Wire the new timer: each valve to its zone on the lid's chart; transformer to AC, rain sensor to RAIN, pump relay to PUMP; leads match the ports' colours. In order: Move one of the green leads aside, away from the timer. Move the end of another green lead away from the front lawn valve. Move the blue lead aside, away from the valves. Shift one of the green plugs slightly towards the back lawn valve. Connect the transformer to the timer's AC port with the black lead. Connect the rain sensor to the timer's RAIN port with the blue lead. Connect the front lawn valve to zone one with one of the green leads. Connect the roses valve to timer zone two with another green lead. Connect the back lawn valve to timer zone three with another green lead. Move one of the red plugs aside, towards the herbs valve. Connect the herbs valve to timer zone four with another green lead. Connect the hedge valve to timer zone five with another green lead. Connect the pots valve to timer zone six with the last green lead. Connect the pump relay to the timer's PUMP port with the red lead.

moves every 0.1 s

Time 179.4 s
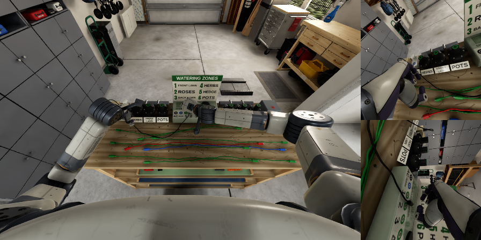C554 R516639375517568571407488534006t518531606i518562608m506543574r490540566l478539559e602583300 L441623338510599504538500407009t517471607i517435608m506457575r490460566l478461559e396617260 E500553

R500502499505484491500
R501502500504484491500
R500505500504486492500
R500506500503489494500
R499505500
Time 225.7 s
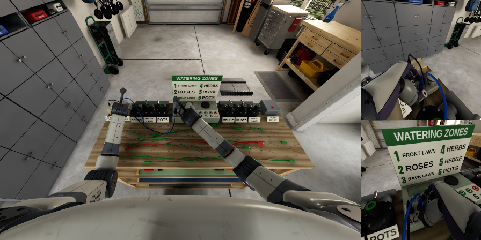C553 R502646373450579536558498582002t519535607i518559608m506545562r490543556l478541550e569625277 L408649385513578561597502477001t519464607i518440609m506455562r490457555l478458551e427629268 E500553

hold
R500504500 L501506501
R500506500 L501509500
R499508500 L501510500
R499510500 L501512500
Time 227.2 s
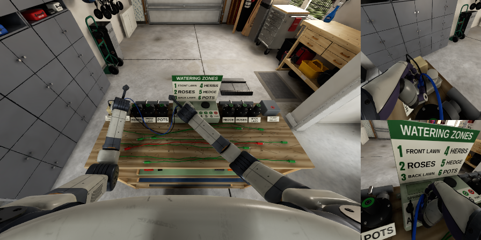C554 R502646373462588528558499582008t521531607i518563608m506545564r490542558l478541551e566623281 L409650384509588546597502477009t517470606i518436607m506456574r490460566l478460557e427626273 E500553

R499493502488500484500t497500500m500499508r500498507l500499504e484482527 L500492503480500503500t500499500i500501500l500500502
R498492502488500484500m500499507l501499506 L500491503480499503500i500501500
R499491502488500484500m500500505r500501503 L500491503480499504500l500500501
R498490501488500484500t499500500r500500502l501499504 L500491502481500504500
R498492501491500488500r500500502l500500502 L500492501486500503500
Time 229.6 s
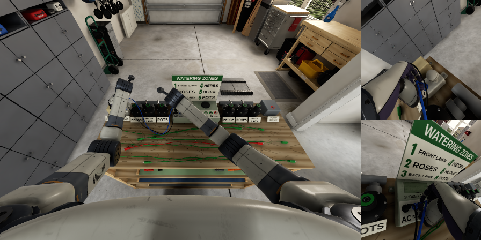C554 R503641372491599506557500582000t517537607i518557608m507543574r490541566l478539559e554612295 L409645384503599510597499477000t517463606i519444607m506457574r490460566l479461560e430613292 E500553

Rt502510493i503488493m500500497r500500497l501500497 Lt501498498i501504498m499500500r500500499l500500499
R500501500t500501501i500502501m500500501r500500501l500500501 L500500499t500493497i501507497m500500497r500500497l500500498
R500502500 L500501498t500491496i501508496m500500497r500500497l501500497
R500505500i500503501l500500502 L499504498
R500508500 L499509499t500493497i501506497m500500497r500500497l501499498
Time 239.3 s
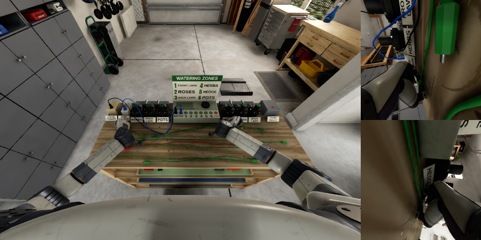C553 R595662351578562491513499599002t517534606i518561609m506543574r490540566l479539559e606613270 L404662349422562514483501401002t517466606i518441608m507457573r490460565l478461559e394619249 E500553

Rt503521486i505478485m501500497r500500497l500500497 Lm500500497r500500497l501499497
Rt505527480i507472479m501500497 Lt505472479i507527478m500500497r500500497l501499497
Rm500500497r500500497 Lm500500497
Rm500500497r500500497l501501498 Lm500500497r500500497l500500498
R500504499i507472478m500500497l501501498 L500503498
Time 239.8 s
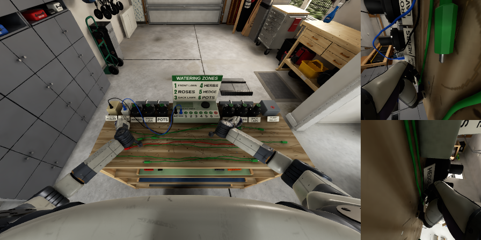C553 R595662351578562491513499599001t517537606i518561608m506543570r491540562l479540556e606613270 L404662349422562514483501401001t517464606i518440608m507457568r490460560l479460554e394619249 E500553

R499496498t505527479i507471478m500500497r499500497l500501498 L501496494m500500497r500499497l500500498
R497486497 L502487489
R494471495m500500497r500501497l500500498 L504475481t504474481i507527479m500500497r500499498l500499498
R490462493t503524482i506473481m500500497l500501498 L506468474501499499500t502478484i506524483m500500497r499499498l500499498
R483459492501501504500t502520485i505476484m500500497r500501497e504492506 L508466471502497494500t501482487i505521486r499499497l500499498e486489486
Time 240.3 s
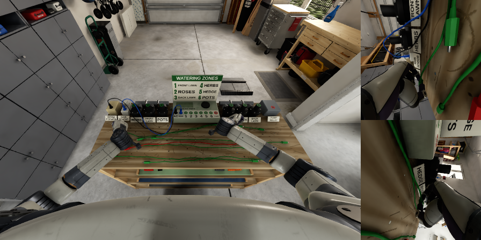C554 R592652349578562491512500599000t519537606i518561608m506543565r490541558l479541553e608611269 L406654341423562513484501401001t519464607i518441608m507456564r490459557l479459552e390616244 E500553

R477460493503502508500t501517489i504480488m500500497l500501498 L509467475503495489500t500484489i504518489m500499498
R475464496504502513500t502519487i505479486m500501498r499501498 L511469481504493485500t500481487i504520487r500499499l500499499
R474470497505503516500t502522484i505477484 L513472486505492483500t501478484i505522484m500498499r500498500
R474472498505503517500m500502499r500502499 L515472490505492483500t502475482i506524481m500499500l500499500
R472474499505503517500t501518488i504481488l500501499 L516472494505492483500t502476482
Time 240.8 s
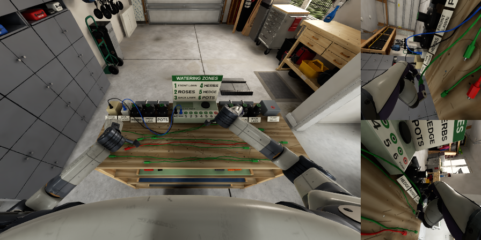C554 R579636346561579493517496598001t519536607i518560609m506544562r490542555l478542551e607611272 L413639331440579511496511401002t519465606i518441608m507455562r490457555l478458550e387615239 E500553

R470475500506503518500t501514491i503484491m500501499 L517472498505492482500t501479486i504521485m500500499r500499499
R469478501506504518500i503485491 L518473502505492482500t501483490i504518489l500499499
R468480501505504518500l500499500 L518474506505492483500t500487492i503515491
R468481502505503517500e482506510 L519475509505492483500m500500501l501500500
R467482503506503517500e481506509 L520477512505493483500r500501501
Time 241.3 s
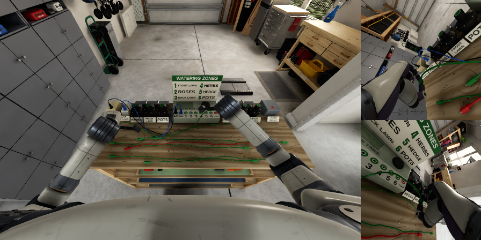C554 R562625347533594499524492597002t518536606i519560609m506545561r490543555l478542550e599615276 L423626332465593512515518403003t518466607i518441608m507455561r490456554l478457549e395621245 E500553

R466484504506503518500e479508508 L521479514505493483500
R464486505506503518500m500500501r500500501l501500501 L521481517505492482500e524510525
R464488506506503518500 L520483520506492482500
R464491507506503518500 L519486522506492483500
R463494508506503518500 L519489523506492483500
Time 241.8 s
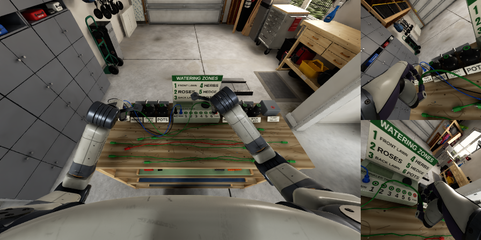C554 R543618350503600509532491594002t518536606i519560609m506545562r490543556l478542551e587619279 L434616342493598519534520408003t518466606i518441608m507455562r490457555l478458550e408626257 E500553

R463498510506503518500 L519492525505493483500
R464502511506503518500 L519495527505493483500
R465507513505503518500 L517499528506492482500
R467510515506503517500e482510492 L516502528506492482500
R470515517506503517500e494506493 L514506528506492483500t500485491i503516490l500501501
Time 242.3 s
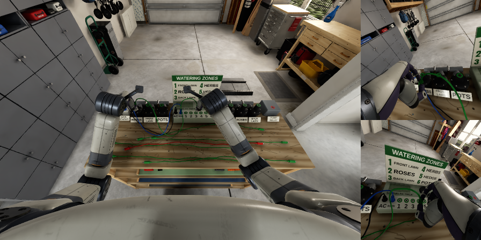C554 R523619357473594519540493591002t518536606i519560609m506545562r490543556l478542551e574625276 L445614356521594529551514415003t518466606i518441608m507455562r490457555l478458550e423629265 E500553

R474519519506503518500t502517489i502482488e499505491 L513508529506493483500t500486492i503514491e520504504
R479524520506503518500t503520487i503479486e497508486 L511512529506493483500t501485491i503516489e508501501
R482528521506503518500t504522484i504477483e500507486 L509515529505492483500t503482490i503519487e503500501
R487529521505502514500t504525482i505475481e505502493 L506518528505493485500t503480487i504521484e496498501
R492528520503502509500t504527479i506473478e503501497 L505520527504495488500t504477485i505523482e497498502
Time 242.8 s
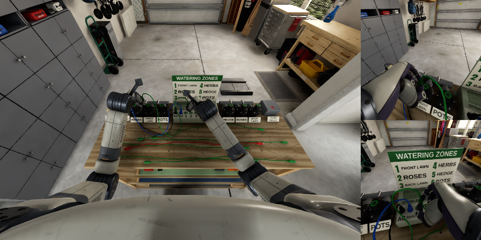C554 R511631368448580529546497589002t519535607i518559608m506545562r490543556l478542551e574627272 L451620371542581541565504424002t516465606i519441608m507455562r490457556l478459551e427629266 E500553

R497524517502501504500t503529477i507473477e499501499 L503519522t505474482i506525479e500499503
R498519512 L502516517501499498500t505472479i506527476e503499504
R500510506t503527479i507473479 L500509509t505473481i506526478
R500503502t503524482i506476482m500500499r499501499l500501499 L500503503t504477485i505524482m500500499r499499499l500499499
Rt502520486i505480486m500501498r499501498l500501498 Lt504481488i504521485m500499498r499499498
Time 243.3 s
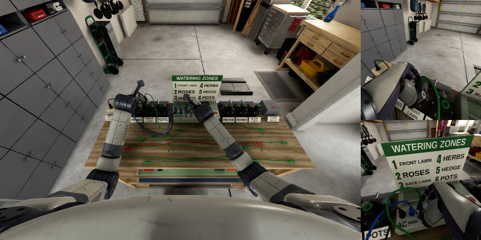C554 R510639373445578531547498588002t520536607i518559608m506545562r490543556l478542551e573627272 L452627379546578543567502426002t516465606i519441609m507455562r490457556l478458551e427629268 E500553

Rt501516489i504483489 Lt503485491i503517488
Rt500514490i503485491 Lt503487493i503515490m499500500
Rt500514491m500499501l500499501 Lm500501501r500500501
Rr500500501
hold
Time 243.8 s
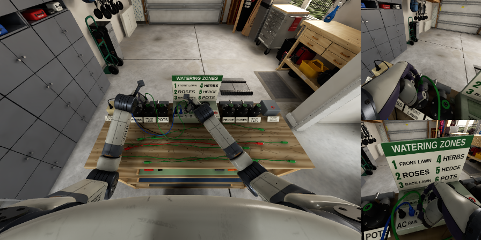C554 R510639373445578531547498588002t519535606i520559608m506545561r490544555l477542550e573627272 L452627379545578543567502426002t517465606i518441609m506455561r490456555l478458550e428629268 E500553

hold
hold
hold
hold
hold
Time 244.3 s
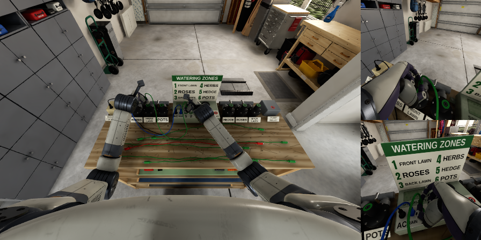C554 R510639373445578531547497588002t519535606i520559609m506545561r490544555l477542550e573627272 L452627379545578543567502426002t517466606i518441609m507455561r490456555l478458550e428629268 E500553

hold
R499507499499500500500 L500507498502500497500
R499514498499501499500 L501513497504500495500
R499514498 L501514498503500496500
R500509500 L499508500
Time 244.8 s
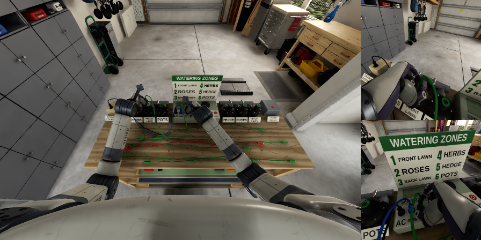C554 R510643372446578531547498588002t519535606i520559609m506545562r490544555l477542550e572628271 L453630378549574546567502426002t517466606i518441609m507455561r490456555l478458550e428631264 E500553

R501506501 L499505502
R501505502 L499504502
R501503502 L500503501
R501503502 L499503501
R501504501m500500501 L499505500
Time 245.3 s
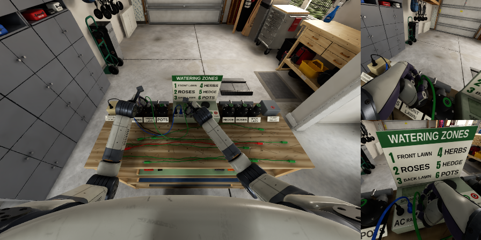C553 R510645373446578531547498588002t519535606i520559608m506545562r490544555l477542550e572628271 L452632379549574546567502426003t517466606i518441608m507455561r490456555l478458550e428631263 E500553

R500505500t502516491i502484490 L500506500
R500505501t502519488i502481487 Lt502483491i504517488m500500501l501501501
Rt502522486i504479485 Lt502480488i505519485
Rt502525483i506477483 Lt502477485i505522483
Rt502527480i506475480 Lt503475483i506524481
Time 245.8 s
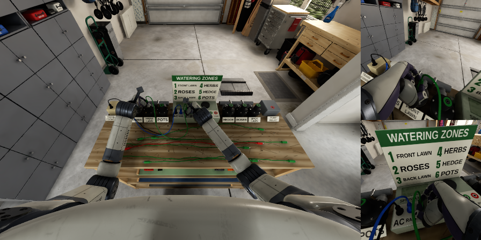C553 R510645373446578531547498588002t521535606i518559608m506545562r490544555l477542550e572629271 L452633379549574546567502426003t518466607i518442608m507455562r490456556l478458550e428631263 E500553

Rt503529478i507473478 Lt503472480i506526478
Rt502529478 Lt503471479i506527477
R499505500 L500506501
R499507500 L500508501i506527477
R499509500 L500509501
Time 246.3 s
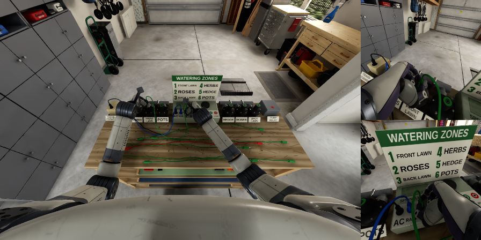C553 R510645374446578532547497588002t521536607i518560608m506545562r490544555l477542550e572629271 L452633379549573547567503426002t518465607i519441608m507455562r490456556l478458550e428631263 E500553

R499511500 L500511501
hold
R499510500t501523484i505477484 L500510501t502478485i504522483
R499508500t500508496i502491496 L500508501t500492496i501509496
R499506500t500499500i500501500 L500506501t500501500i500499500
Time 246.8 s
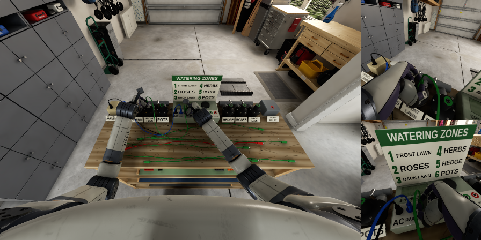C553 R510646374446578532548497588002t522536607i518560608m506545562r490544555l477542550e572629271 L452634379549573547567503426002t519465607i519441608m507455562r490456556l478458550e428631263 E500553

R498505500t499497500i499503500 L501505502t500503500i500497500
R498502501498500499500t499495501i499504500e503497504 L501502502498500500500t500504500i500496500
R498498500495500494500e507490517 L501499501495500505500
R500494501492500487500t500498500i500502500e504484527 L500496500491500510500
R500493501491500483500t499500500m500499505r500498504l501498504e495484529 L500495501488500513500t499500500i499499500m500501505r500502504l500501504
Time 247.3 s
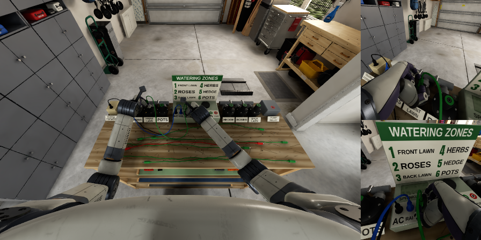C554 R510646373453584526548499588008t521531607i518564608m506545562r490544555l477542550e573626276 L452634379544580541567502426008t518469606i519437608m507455562r490456556l478458550e428630266 E500553

R498493502490500483500t498500500i500500499m500498507r500497506l501497504 L501494501487500513500m500502507r500503506l500501503
R498493501490500483500t497500500i500499500m500499508r500498507l501499504 L501494501487500513500m500501508r501504505l501502506
R498491501490500483500i500499500m500500506r500499505l501500502 L501493501488500513500m500500506r500501505l501501503
R498491501490500483500m500500505r500501503l501500502 L501493501488500513500m500500505r500500504e496482528
R498491501490500484500m500500502r500500502l500500502 L501493501488500513500l500500502e491478529
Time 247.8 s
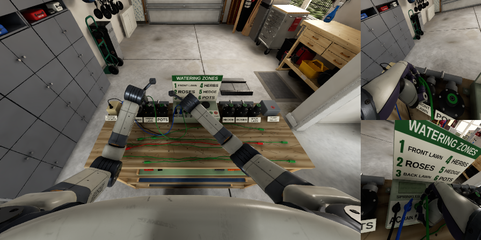C554 R511643373478597512547499588007t518531607i518563608m506544572r490541563l478540555e565618288 L452632378526594524567501425008t518469606i518437608m507456572r490460563l478461556e429623279 E500553

R499494501494500489500m500500502r500500502 L499493502488500513500r500500502e496478528
Rl500500502 L501493502488500512500r500500502e504482525
L502495501492500507500l500500502
Rr500499501l501500502 L502497500497500503500
Ll501500501
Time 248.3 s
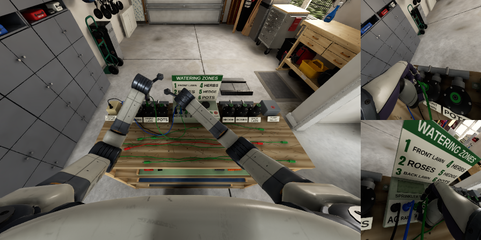C554 R511641373491599505547500588007t518531607i518563608m507544574r490541566l478540558e562615292 L451629378508599507567500426007t518469606i518437608m507457574r490460566l478461559e428616289 E500553

hold
Rl500499501
hold
hold
R501501500499500500500 L501500500
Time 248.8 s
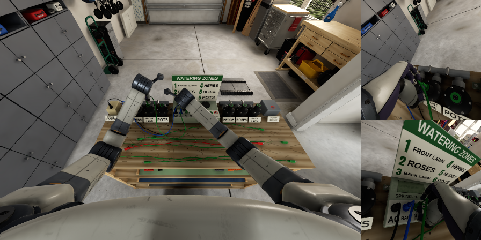C554 R511641373491599505547500588007t518531607i518563608m507544574r490540566l478539560e562615292 L451629378508599507567500426007t518469606i518437608m507457574r490460566l479461559e429616289 E500553

R501501500t499502500i500497500 L501500501t500498500i500502500
Rt500505500i501495500 L501500502t500495500i501505500
Ri501495500
Ri500496500 Li501505500
Li500503500
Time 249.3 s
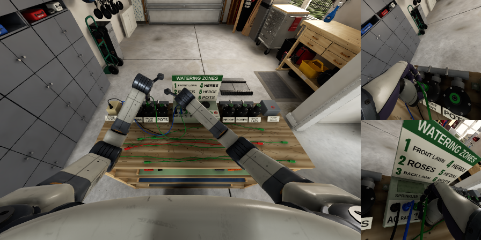C554 R511641373491599504547500588001t518535607i519558608m507544574r490540566l478539560e562615292 L452629379508599507567500426001t518465606i519441608m507457574r490460566l479461559e429615289 E500553

Rt500501500 Lt500499500
Rt500498499i501498499 Lt500502499i500501499
Rt500503497i501493497m500500498r500500498l501501498 L500500500t501497497i501506497m500500499r500500498l500500499
Rt501510494i503488493m500500497r500500497l501500497 Lt500501500i500501500m500500501r500500499l500501500
Rt501512493i502488493m500500497r500500497l501500497 L499500499t501495498i501504498m500500499r500500498l500500499
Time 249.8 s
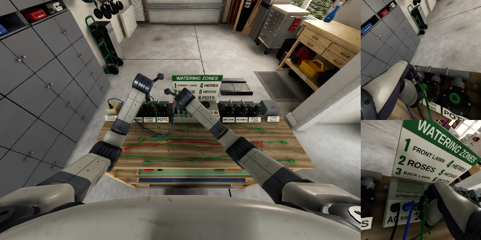C554 R511641373491599504547500588000t518536606i519555607m507544573r490540564l479539558e562615292 L452629379508599507567500426000t518464605i519446607m507457573r490460565l479461559e429615289 E500553

R500501500t501508496i502492496m500500497r500500497l501500497 L498501497t500491496i501507496m500500497r500500497l500500497
R500504500t500505497i500494497m500500497r500500497 L497504497t500492497l501500497
R500507500t500504498m500500497r500500497l501500498 L498507499t500494497i501506497m500500497r500500497l501499497
R500512500t499503499i499496499m500500497r500500497l500500498 L500512500t500495498i501505498m500500497r500500497l501499498
R500515500t500502500i501497499m500500497l500500498 L500516501m500500497l500499498
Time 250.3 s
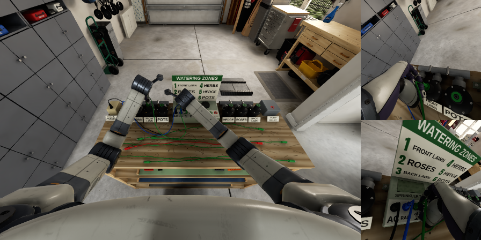C553 R511642374490599505547500588000t518536605i519554607m507544568r490540560l479539554e562615293 L451630378508599508567500426000t517464605i519445607m507457570r490460561l479460555e428616289 E500553

R500518500m500500497r500501498l500501499 L501517502t501495498m500500497r500500497l500500498
R500521500m500501498 L501520502m500500497l500500498
R500521501t500504499i500495498r500502499l500501499 L501520502t501493498i501506497m500500497r500499497l500499498
Rt501507498i501492497m500501499l500501499 Lt501491497i501508497m500500497
Rt501510497i501489496m500500499r500501499 Lt501490497i502510496m500499498l500499499
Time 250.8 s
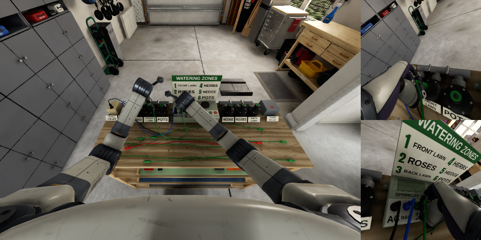C553 R511644374490599507547499588000t517536604i519555606m507545565r490541558l479541553e562616293 L451632379508599509567502426000t518463604i519444606m507456565r490459557l478459552e428617289 E500553

Rt502512496i503487495r499501498l500501499 Lt502487495i503513494m500499498r500499499l500499499
Rt501513495i500486494m500500499 Lm500499499
Ri498488495l500501499 Lr500499499
R501513500t503512495r500501499 L500511501r499499499
R501507500t503512496m500500499 L500505501
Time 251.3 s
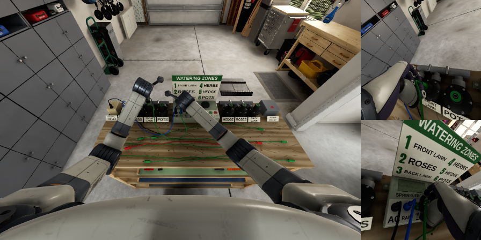C553 R511644374490599507547499588000t516536604i519555607m507545563r490542556l478542551e562616293 L451632379508599509567501426000t517463604i519444606m507455563r490458556l478458551e429617289 E500553

R501502500t503511496i502488495 L499500501
R501498500i502489495 L500496501t502488495i502512494r500499500
R500496500t503507497i501494496m500500502r500499502l501499501 L500494501t502492496i502508495m500500502r500500501l501501501
R501496499t502500500i499503498m500499507r500497503l501497503 L500494501t501500499i500498498m500501506r500501504l501502505
R505495497t501494501i498509499r500498508l501498507 L496494496t500507502i498492500m499501510r500502508
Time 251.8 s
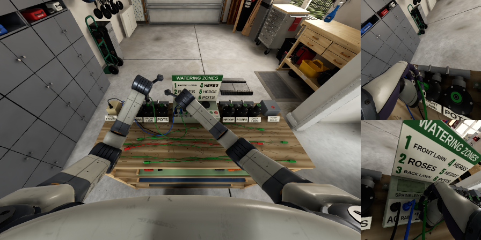C554 R511643372491599504547501588000t517536606i519554608m507545564r490542557l478541552e562615291 L451630378508599507567500426000t517463606i520446607m507455564r490458557l478459552e429616288 E500553

R510493494t501492502i499511501m500499505r500499505l500499504e513499499 L492493492t500508501i498489501m499501509r500501505
R514489492t500493501r500500503l500500503e516499498 L488490489i498492502
R516484492t500497500m499500505r500500502l500500502 L487485488m500500502r500500502l500500502
R514480494t500500499l501499502 L488480490
R512477494r500500502l500500502 L491477491r500500502
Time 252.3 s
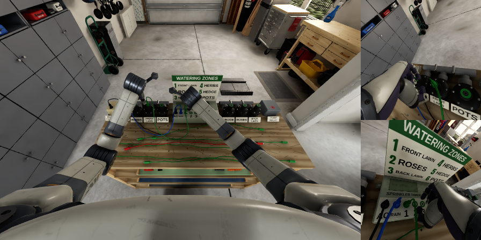C554 R518636369491599505547500588010t518529607i518565608m506543573r490540564l479539558e568615291 L446623373508599507567500426010t518471607i517435608m506457574r490459564l478460557e425616286 E500553

R513479486500499500500i500499500m500500501r500500502 L495481491r500500502l500500502
R519484476l500500501 L498488489
R527488469 L500493486500502500500
R535488468499499500500 L500494484500504500500l501501501e490502493
R540489471499498500500 L499495481499505500500
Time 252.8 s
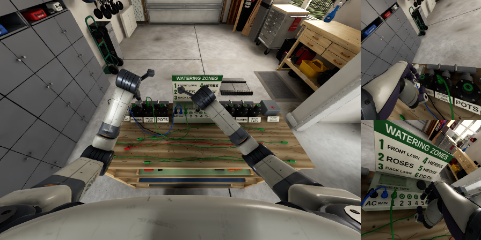C554 R527628359490599505547500588009t518529606i518564608m506543574r490540566l478539560e579617285 L444617368508599507565500424010t518471607i517435608m506457574r490459566l478460559e422616285 E500553

R543491475e541499478 L498495480499506500500
R545493479500498500500 L498497480500506500500
R547494481 L498498480500506500500
R548495483499498500500 L498499479500506500500
R548496485 L497500479500506500500
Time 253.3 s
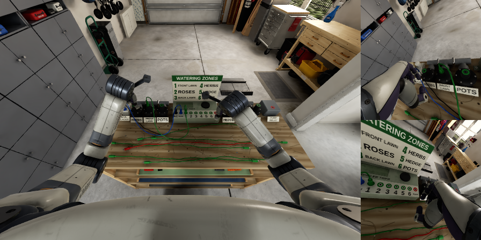C554 R552623346490599504543500590009t518529606i518564608m506543574r490540566l478539560e600616272 L443615356509599506556500417010t518471607i517435608m506457574r490459566l479461560e416619279 E500553

R549497487500499500500 L497502479499506500500
R549497488500498500500 L497503479499506500500
R549497489e538481467 L497504480500506500500
R550498490500499500500 L497505481500506500500
R551498491500499499500 L497505483500505500500
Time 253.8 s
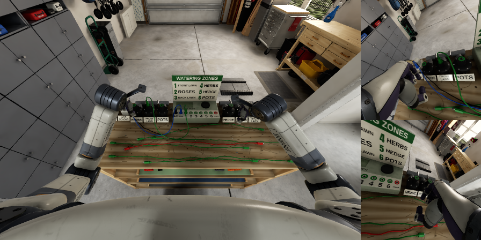C554 R575622341490599504541501591009t518529606i518564608m506543574r490540566l478539560e619608255 L442616347509599505548500412010t518471607i517435608m506457574r490459566l479461560e411622270 E500553

R551499491500498500500 L497505484500505500500
R550499492500498500500 L498506485500505500500
R549500493 L498505486500504500500
R546499495500499500500 L498505488499503500500
R541500495500499500500 L498505490499503500500
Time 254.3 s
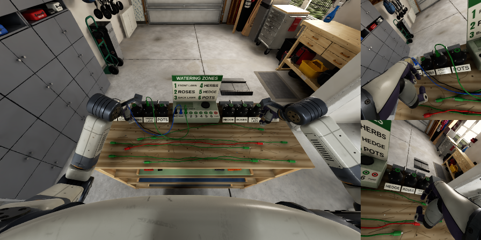C553 R603621336489599504538501592009t518529606i518564608m506543574r490540566l478539560e631596239 L441619338510599504540500409010t518471607i517435608m506457574r490459566l479461560e407624262 E500553

R534500497500499499500 L498505491500503500500
R527501497 L498503492
R516500498 L499502495500501500500
hold
hold
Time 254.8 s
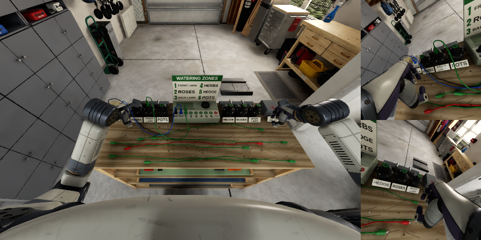C553 R614621335490599504537500593009t518529606i518564608m506543574r490540566l478539560e632594233 L440620335510599504538500407010t518471607i517435608m506457574r490459566l479461560e405624258 E500553

hold
hold
hold
R500500500 L500500500e510505500
Le524513498
